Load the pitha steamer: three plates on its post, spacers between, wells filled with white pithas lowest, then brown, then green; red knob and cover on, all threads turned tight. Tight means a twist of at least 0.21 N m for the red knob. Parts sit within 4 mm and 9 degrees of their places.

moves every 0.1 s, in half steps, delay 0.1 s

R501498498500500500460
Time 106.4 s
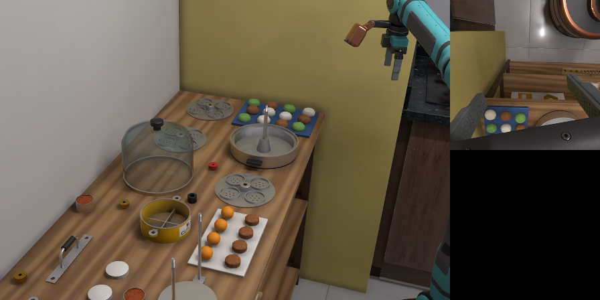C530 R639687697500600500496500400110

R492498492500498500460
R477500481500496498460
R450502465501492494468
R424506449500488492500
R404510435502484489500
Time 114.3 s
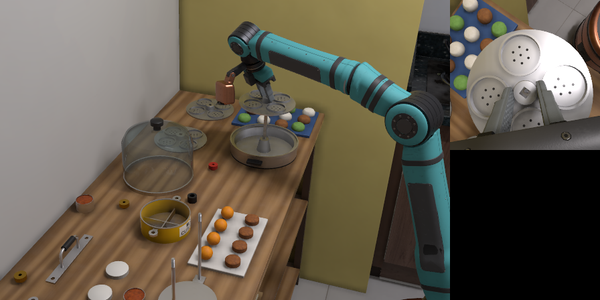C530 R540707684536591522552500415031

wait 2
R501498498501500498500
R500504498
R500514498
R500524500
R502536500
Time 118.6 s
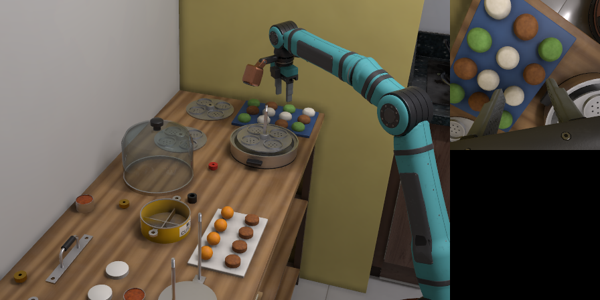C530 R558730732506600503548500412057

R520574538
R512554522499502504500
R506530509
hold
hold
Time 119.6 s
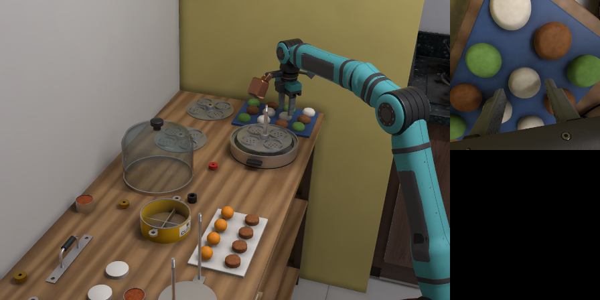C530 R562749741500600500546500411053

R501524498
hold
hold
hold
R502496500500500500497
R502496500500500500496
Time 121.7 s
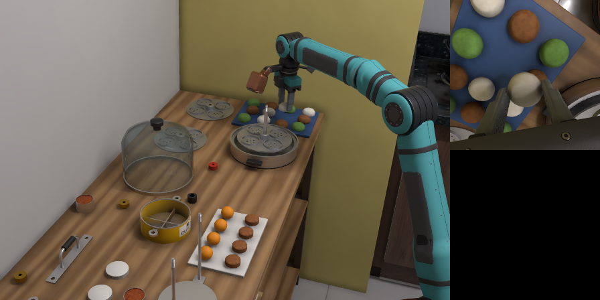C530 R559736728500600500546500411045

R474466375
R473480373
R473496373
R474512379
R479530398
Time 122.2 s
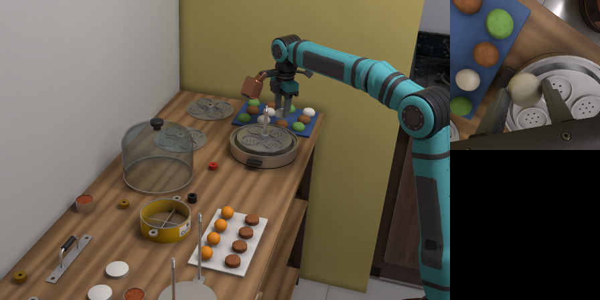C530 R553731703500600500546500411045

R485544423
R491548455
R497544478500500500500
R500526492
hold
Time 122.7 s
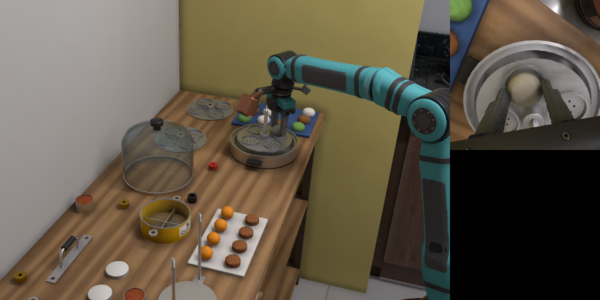C530 R551741690500600500546500411045

hold
hold
R502496500500500500512
hold
hold
R501496498
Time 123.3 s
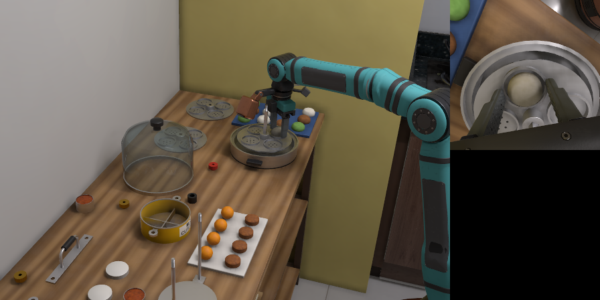C530 R551741690500600500546500411057

R501492498
R502476500
R505454505
R520432530501500498500
R537422557503500495500
R555436591504500491500
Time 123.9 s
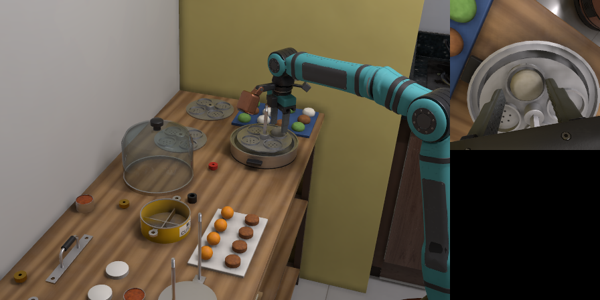C530 R552736691501600500547500412057

R568458611506500490500
R575484624505500488500
R578500627507500488500
R578514627507500488500
R576524627507500488500
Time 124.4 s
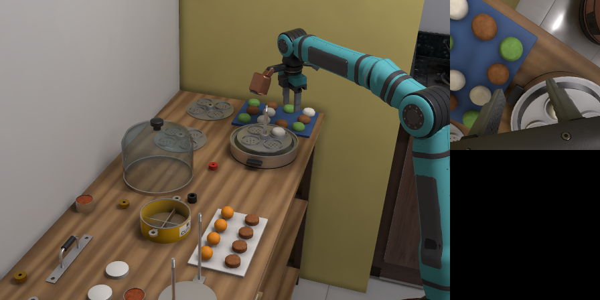C530 R564728714507600503547500412057

R575534624507500488500
R573544622505500488500
R569552613505500488500
R562556600506500490500
R547556575504500493500
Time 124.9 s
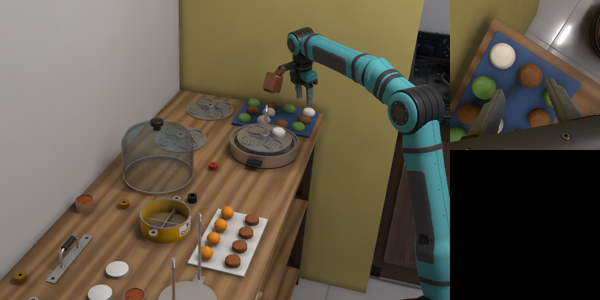C530 R579735740515599507547500412057

R533550550505500495500
R516534525
hold
hold
hold
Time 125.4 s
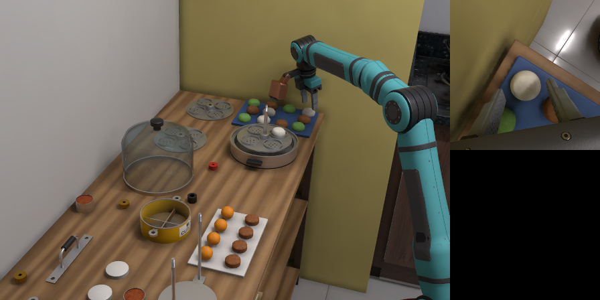C530 R585745751518598510547500411057

hold
R504510499500500500497
R504524499500500500496
R504536499
R504538499
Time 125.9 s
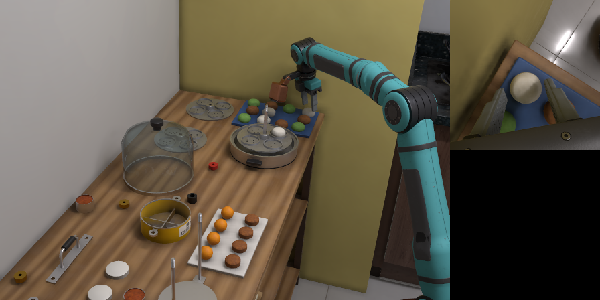C530 R585748751519598510546500411053

R502524500
hold
R501500498
hold
hold
R501496498500500500497
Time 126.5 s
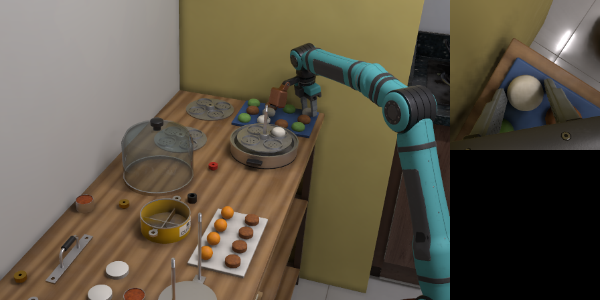C530 R585752751519598510546500411053

R501498498500500500496
hold
R502498500500500500497
R502496500
hold
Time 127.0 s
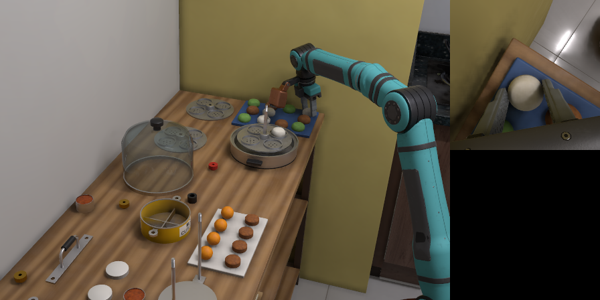C530 R585752752519598510546500411047

R501486498500500500497
R501468496
R497440486500496502500
R489414472500492502500
R478396454500486500500
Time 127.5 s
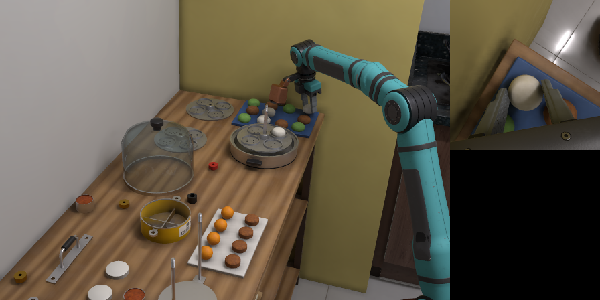C530 R585747751518598510547500412045

R467392434500482500500
R459398417500478500500
R454408406500474500500
R451418399500472500500
R447428393500470500500
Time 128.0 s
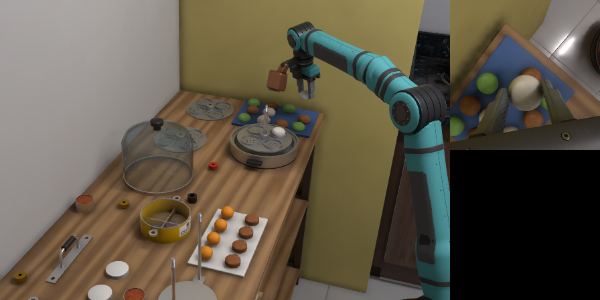C530 R577727736517598512560500420045

R444436388500468500500
R443442386500468500500
R442448382500466500500
R442454382500466500500
R440458381500466500500
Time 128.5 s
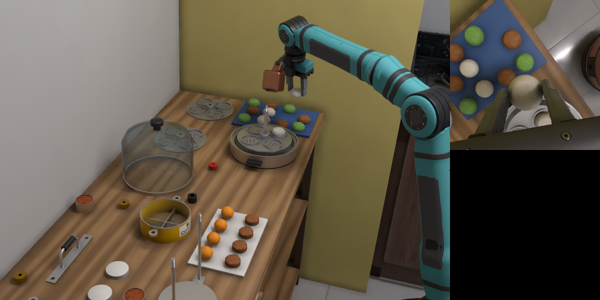C530 R566714713514598516577500436045

R440466379498466500500
R437472377498466500500
R439480375498466500500
R440492381500466500500
R446506388500468500500
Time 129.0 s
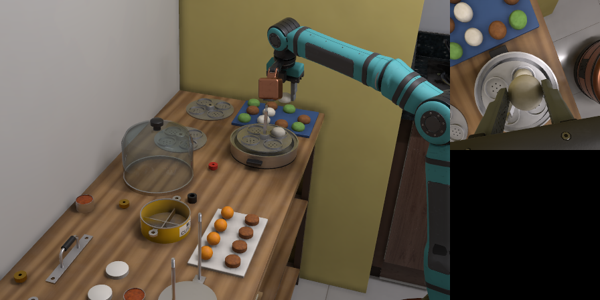C530 R553709687510598519590500457045

R456528412499474502500
R473552441499484502500
R486582468
R497606486
R501614494
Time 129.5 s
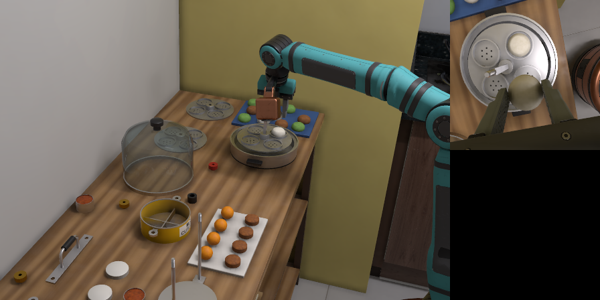C530 R546718673506598520595500470045

R501610498
R501592498500498500500
R501570498
R501544498
hold
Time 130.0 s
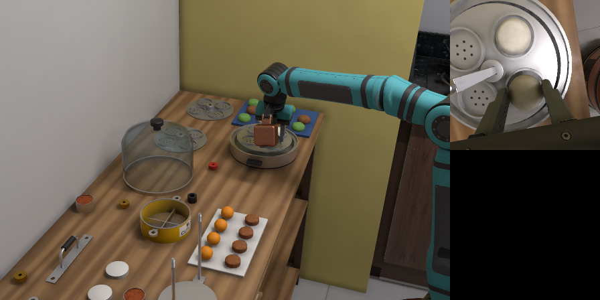C530 R546739673507598520596500471045

hold
hold
hold
R501496498500500500512
hold
hold
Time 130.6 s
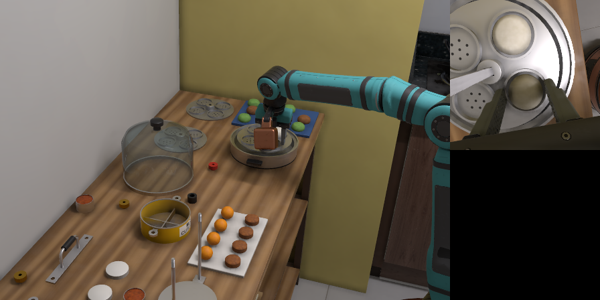C530 R546741673506598520596500471057

hold
R502486500
R504468499
R504436499
R503404497
R501378498
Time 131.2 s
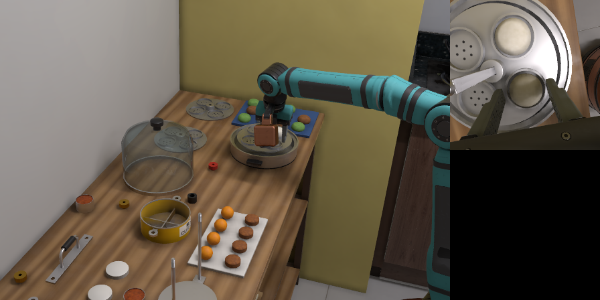C530 R546737673507598520596500471057

R500366500
R501370520500504500500
R504386550500512500500
R505414587500518500500
R508446615500524500500
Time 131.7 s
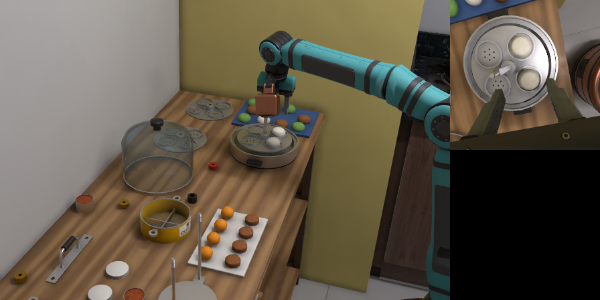C530 R546712676507598520595500469057

R506476632500526500500
R507500640502528500500
R507516640502528500500
R507528638502528500500
R508538636502526500500
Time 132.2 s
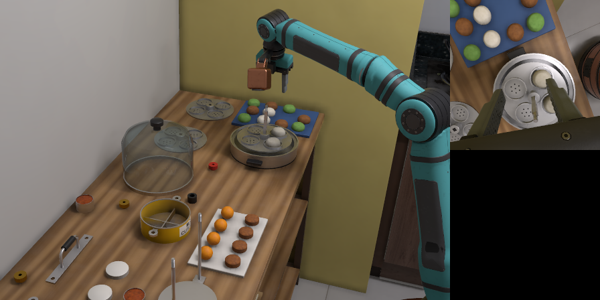C530 R546706702510598518588500452057

R509550632502526500500
R508560626502526500500
R507568622500524500500
R505578614500522500500
R507590605502520500500
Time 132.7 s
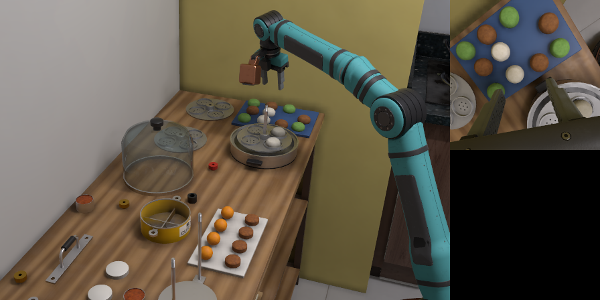C530 R547718732514598515576499435057

R505598587502518500500
R506602568502514500500
R503596547500510502500
R502582526
R503556512
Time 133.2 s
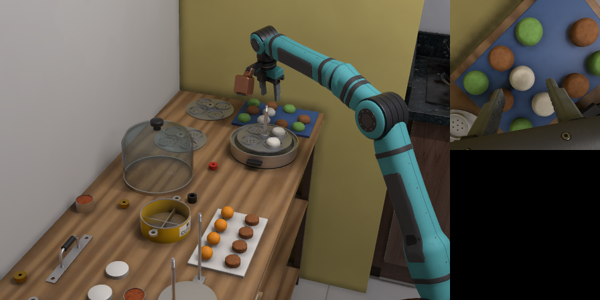C530 R547738748516598514569499427057

R503530503
hold
hold
hold
hold
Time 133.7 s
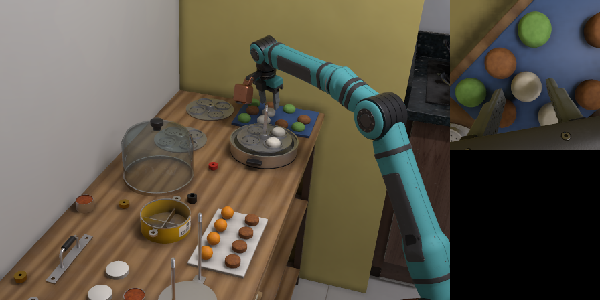C530 R547745749515598514568500427057

R503510497502500500497
R504524499502500500496
R503536497
R502536500500500500500
R501524498
hold
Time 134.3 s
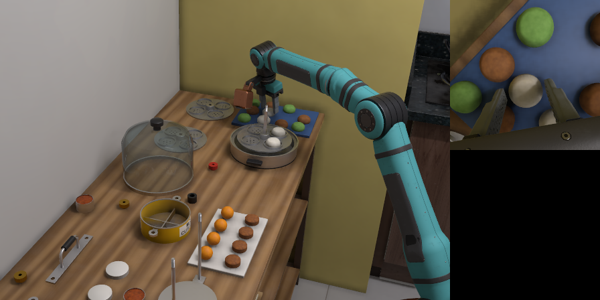C530 R548751749515598514568500427053

hold
hold
hold
R501498498500500500497
hold
hold
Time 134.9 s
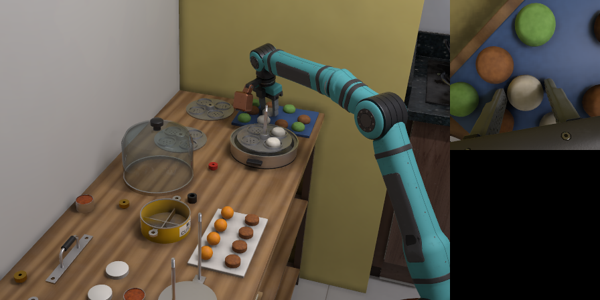C530 R547752749515598514568500427050

R502496500500500500497
hold
R502496500500500500497
hold
hold
R503486495
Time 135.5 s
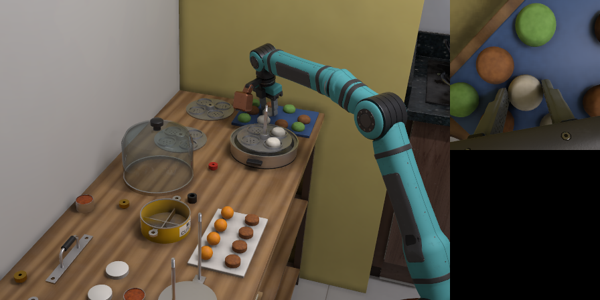C530 R547752750515598514568500427046

R502470493500502500497
R498448482500510500496
R491428461500522500508
R484420434500536500500
R477426407500550500500
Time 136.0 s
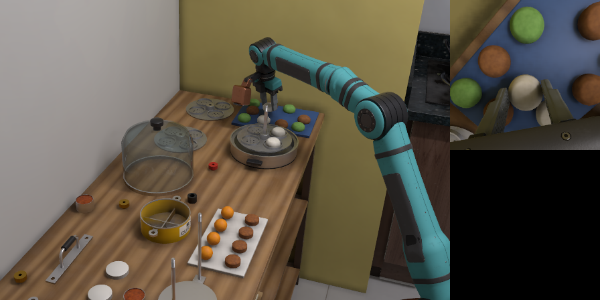C530 R547744746517598513563500422045

R472440387500560502500
R468458378500568500500
R467470372500570500500
R466482370500572500500
R466490368500570500500
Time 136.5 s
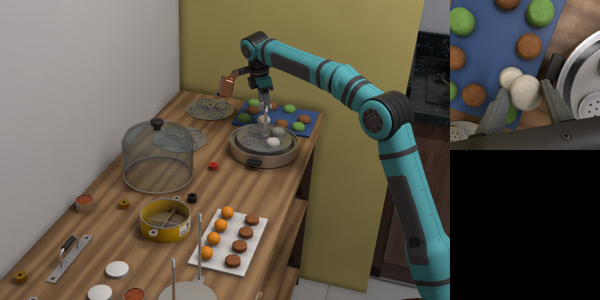C530 R541734723521598505522500403045

R469500372500570502500
R472510383500564502500
R474520403499554502500
R481528431498538500500
R490534459498522500500
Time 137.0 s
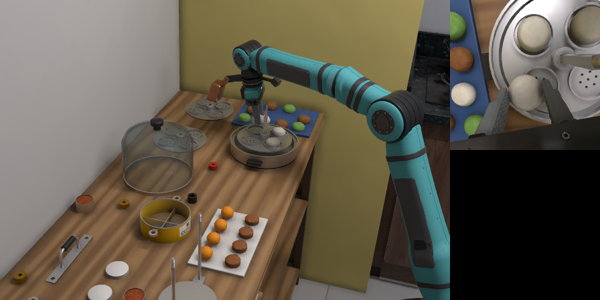C530 R535736699520598496477501403045

R498528482
R502516493
R501504498
hold
hold
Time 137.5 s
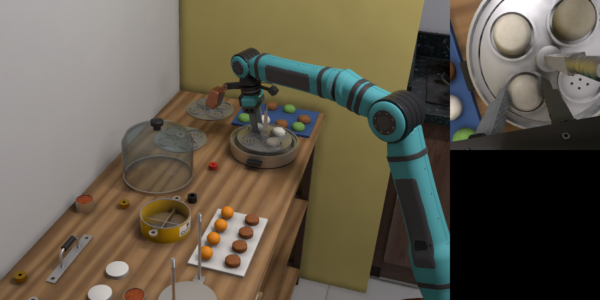C530 R534741695520598494470500404045

hold
R502496500500500500512
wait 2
R501496498
R501494498
R502478500
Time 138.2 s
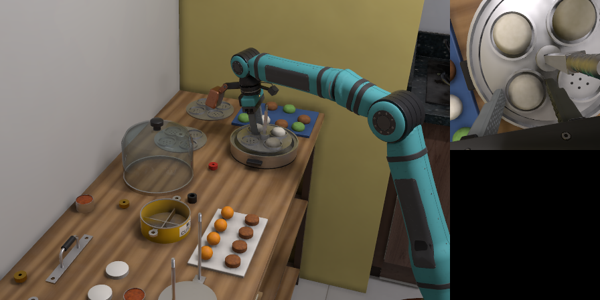C530 R534741696520598494470500404057

R503462505502500501500
R509446529503500505500
R516444558504500509500
R522460591503500514500
R527484611504500517500
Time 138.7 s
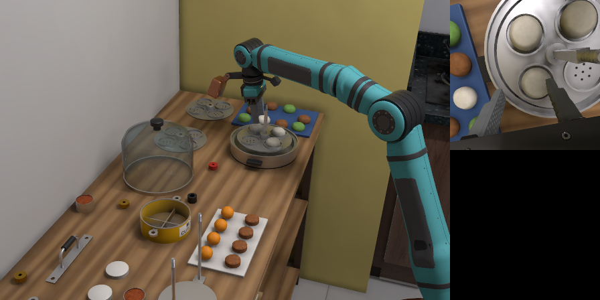C530 R535733701517598495470500404057

R530510622507500519500
R529528620507500519500
R526542607506500517500
R522554591506500515500
R518554564
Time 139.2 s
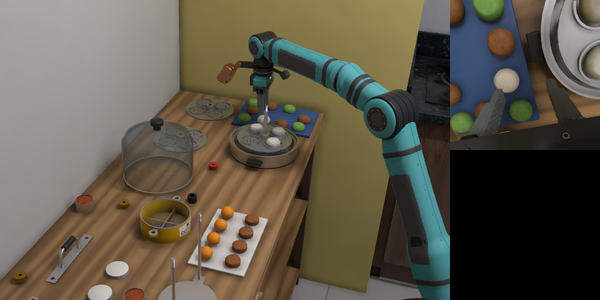C530 R540737726504600498470499405057

R512550540504500507500
R506532517
hold
hold
hold
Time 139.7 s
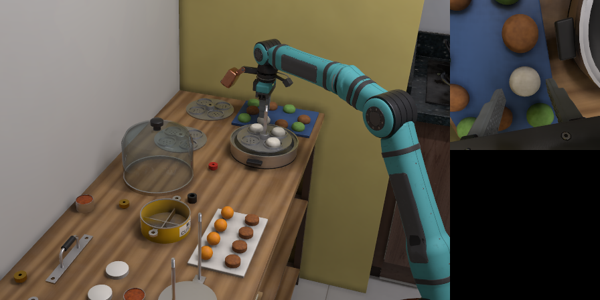C530 R541745733500600500470500405057

R501510498500500500497
R501524498500500500496
R501536498
R502536500
R502526500
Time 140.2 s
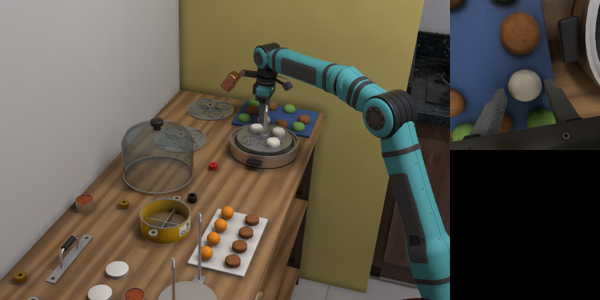C530 R541751733500600500470500405053

hold
hold
hold
hold
R501496498500500500497
R501496498500500500496
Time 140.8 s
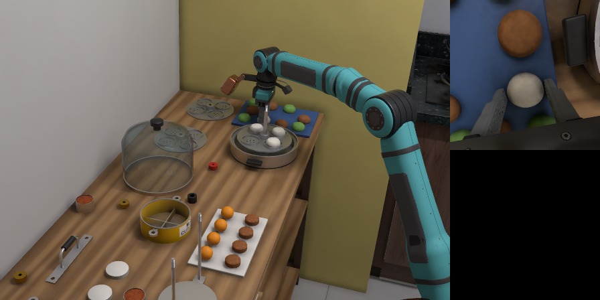C530 R541752733500600500470500405053

R501496498500500500497
hold
R501496498502500500497
hold
R501486496
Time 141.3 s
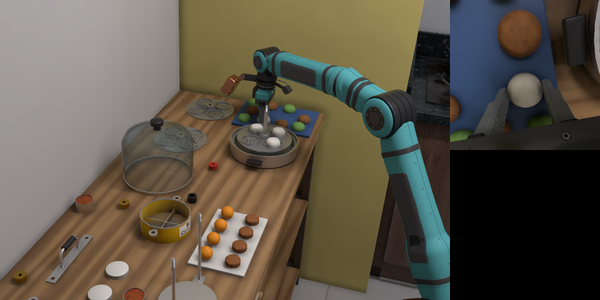C530 R541752733500600500470500405046

R500468492
R495444472500500500497
R489426445500500500496
R479418415500500500508
R474422393
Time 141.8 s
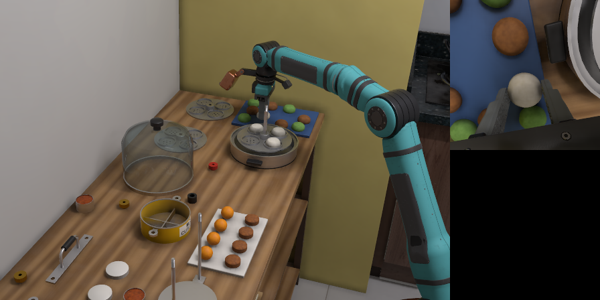C530 R540744728500600500470500405044

R471432380
R467444372
R468454368
R467464364499500502500
R467478364
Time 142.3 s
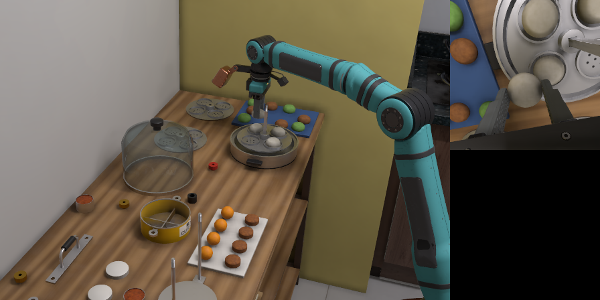C530 R533732703501600501470501405045

R465494366
R470516386
R479542415
R490556449
R496556476
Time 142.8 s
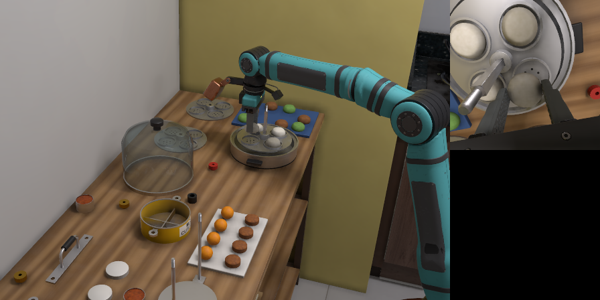C530 R528734679500600500470500405045

R500540490
hold
R501506498
hold
hold
R502496500500500500512
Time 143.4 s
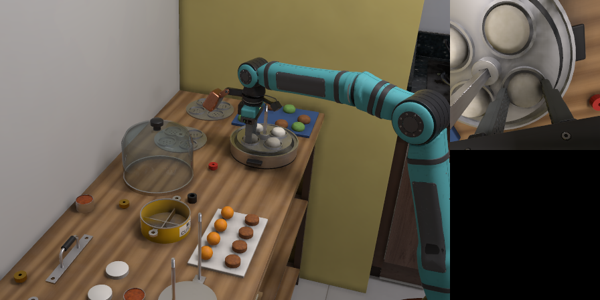C530 R527741677500600500470500405045

hold
hold
hold
R501488498
R501472498
R495458489500500502500
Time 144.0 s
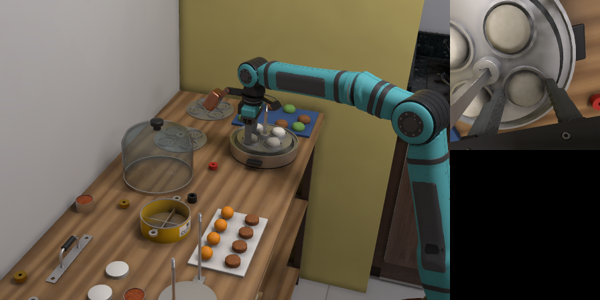C530 R527741678500600500470500405057

R485454473501500506500
R469460448505500513500
R452470423507500521500
R437478402511498528500
R430488390510500531500
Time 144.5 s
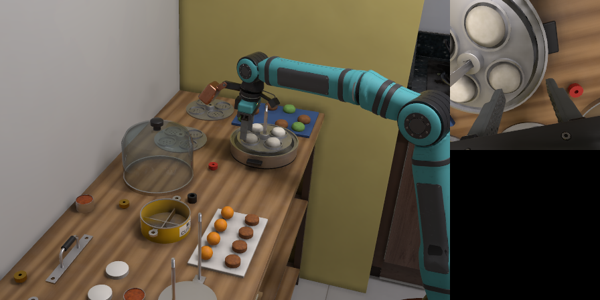C530 R521733669492600502470500405057

R424494385510500533500
R426500384510500533500
R426502384510500534500
R426506384510500533500
R426508384510500533500
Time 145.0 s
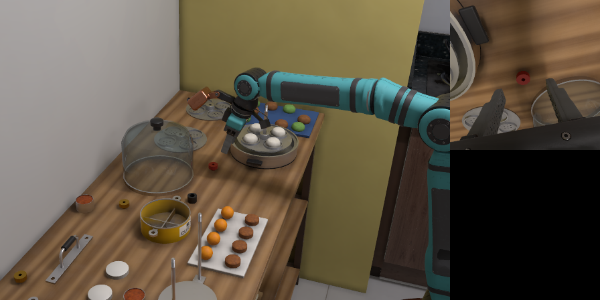C530 R505733643468594510470500405057

R424514385510500533500
R427518386510498533500
R427524388510498533500
R433532393510498531500
R439538402509500529500
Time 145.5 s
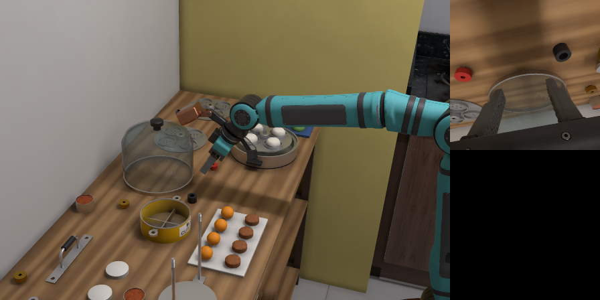C530 R491737622450585516471500404057

R454546421506500523500
R468548446504500516500
R482540469502500510500
R492524485
hold
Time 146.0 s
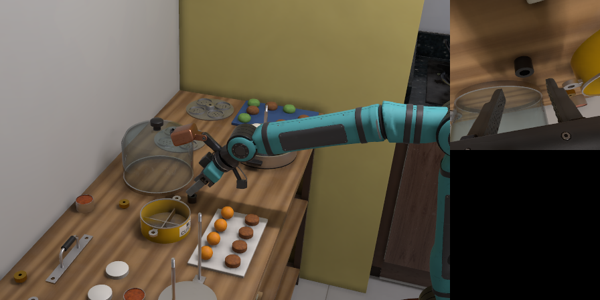C530 R483746609439577519470500404057

hold
hold
R500510500
R500522498
R500534498
